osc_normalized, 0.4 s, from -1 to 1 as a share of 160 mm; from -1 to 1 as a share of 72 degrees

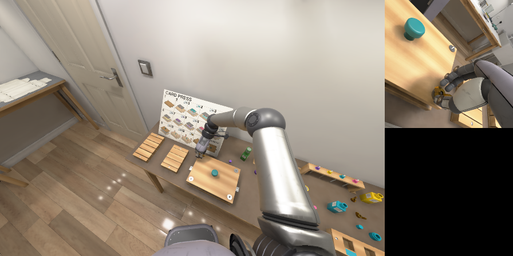R 474 -93 873, 0 0 -100, -72 69 0, 16, tips 13 25 105, 20 54 105, 5 54 106, -8 34 56. Base. Head -5 49. Camera 129 -8 1493, 66 -6 -75, -9 -100 0

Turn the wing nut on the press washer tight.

[-0.004, 0.012, -0.010, -0.001, 0.001, -0.609, 0.59, 0.000, 0.000, 0.000, 0.000, 0.000, 0.000, 0.000, 0.000, 0.000, 0.000, 0.000, 0.000, 0.000, 0.000, 0.000, 0.000, 0.000]
